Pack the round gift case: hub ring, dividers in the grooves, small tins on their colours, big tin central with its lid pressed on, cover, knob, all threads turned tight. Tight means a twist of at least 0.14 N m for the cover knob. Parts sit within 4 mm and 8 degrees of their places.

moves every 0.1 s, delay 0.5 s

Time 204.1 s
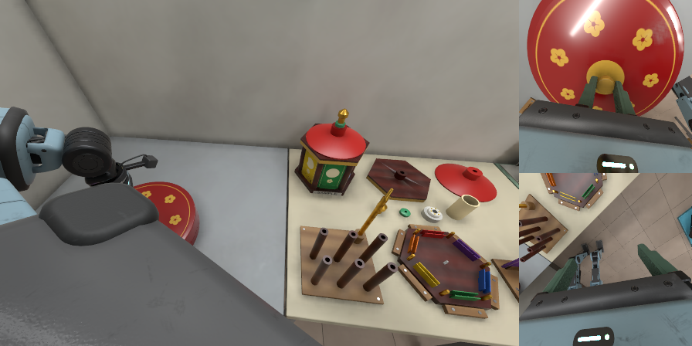C545 R602571249500600500583500444110e629534179 L423620323500600500528500404030e366531284 E534546

L500504500500556500500e500500501
L500504500500556500500e500501500
L500503500500555500500e501499501
L500503500500553500500
L500503500500546500500
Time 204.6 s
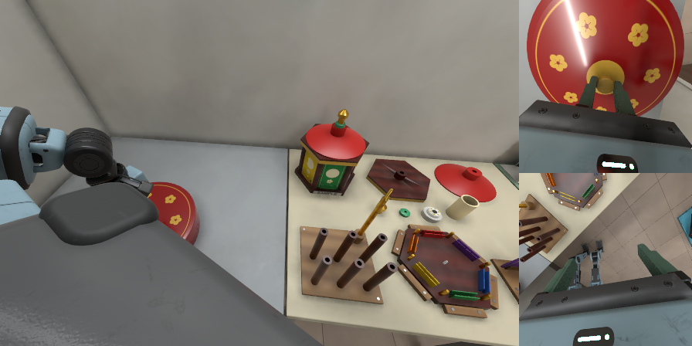C545 R602571249500600500583500444110e630534179 L423620323500600500434500425030e366530285 E534546

L500503500500538500500
L500503500500529500500e501502502
L500503500500522500500
L500503500500513500500
hold
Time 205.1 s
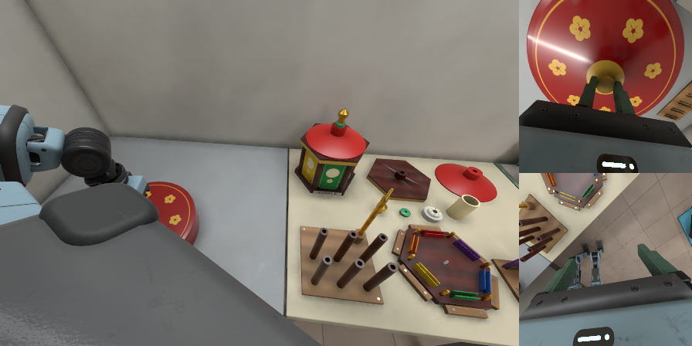C545 R602571249500600500583500444110e629534179 L423620323500600500401500511030e367528285 E534546

hold
hold
hold
L500501500
L500500500500500500530
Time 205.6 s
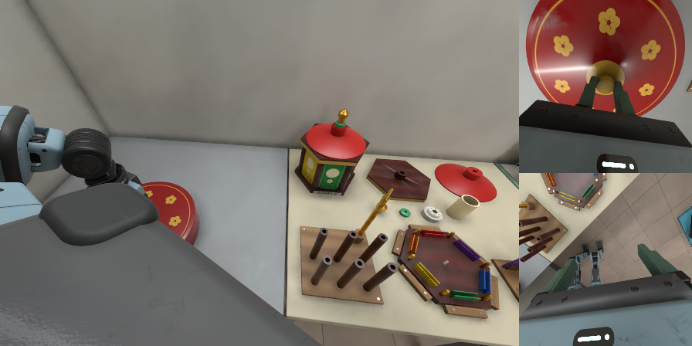C545 R602571249500600500583500444110e630534179 L423620323500600501409500542030e367528285 E534546

hold
hold
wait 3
L500499500500500500540
L500494500500500500540
L500487500500500500540
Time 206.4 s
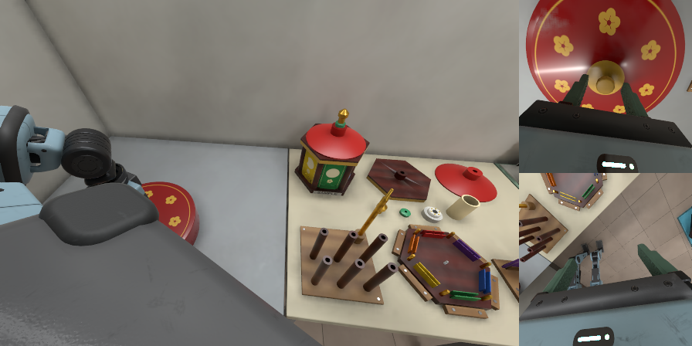C545 R602571249500600500583500444110e630534179 L423620323500600501409500542060e367528285 E534546

L499476500500500500533
L500467500
L500462499e497494484
L500461499e497497485
L499462500
L500467500
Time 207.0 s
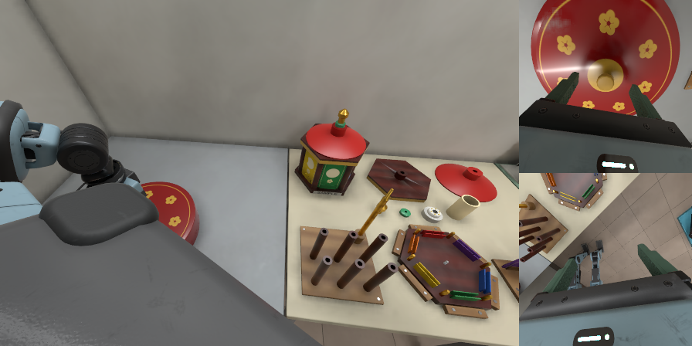C545 R602571249500600500583500444110e630534179 L423615323500600501409500542106e366526282 E534546

L500476500499499500500
L500485500
hold
L500498500
L500500500
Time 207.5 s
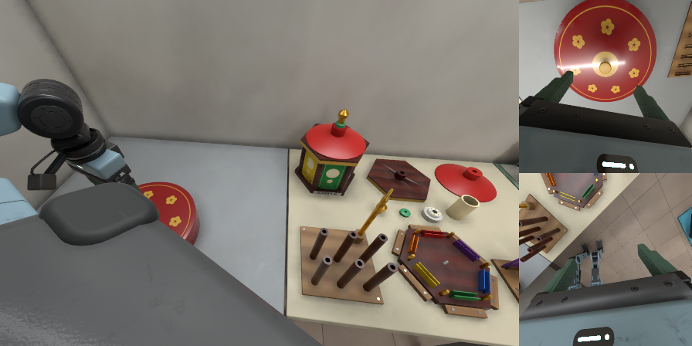C545 R602571249500600500583500444110e630534179 L423596323500600501409500542110e365524275 E534546

hold
hold
hold
hold
hold
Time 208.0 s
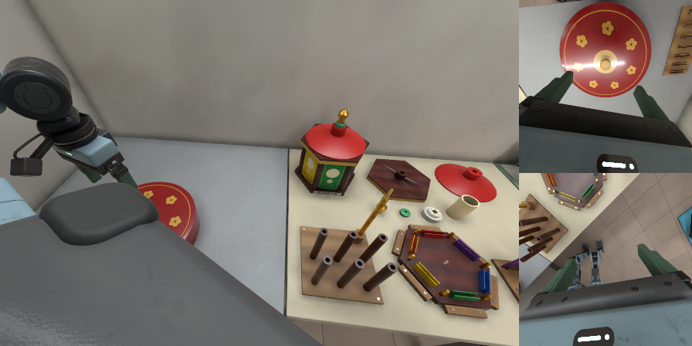C545 R602571249500600500583500444110e630534179 L423591323500600500409500541110e365523274 E534546

hold
hold
hold
hold
hold
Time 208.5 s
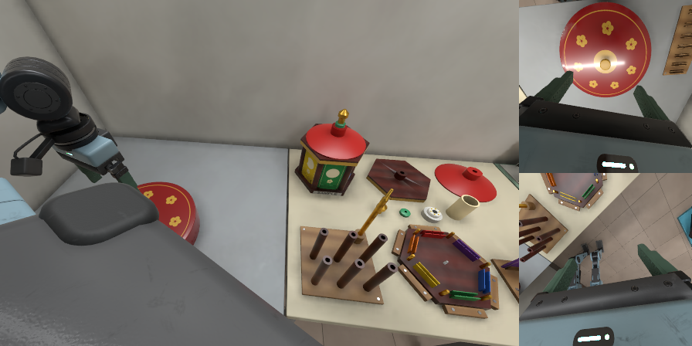C545 R602571249500600500583500444110e630534179 L423591323500600500409500541110e365523274 E534546

done
